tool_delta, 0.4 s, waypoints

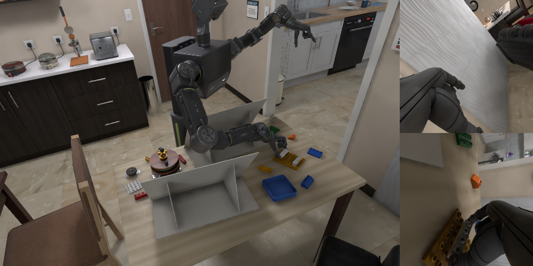R 345 788 912, 42 81 -41, 69 1 72, 37, tips 13 9 105, 13 80 106, 5 38 52, -8 35 47, -18 35 43. L 517 364 1274, 28 94 -20, -77 34 54, 55, tips 13 6 104, 12 -86 105, 5 -36 62, -9 -34 55, -19 -34 49. Base. Camera 817, -5 57 82, 100 8 0

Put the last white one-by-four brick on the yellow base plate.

R481497481501521499485t502524496i501478501m500500500r500500500l500499501 L500500500500500500501t499501500i500500500m500500500r500500500l500500500 B500500500
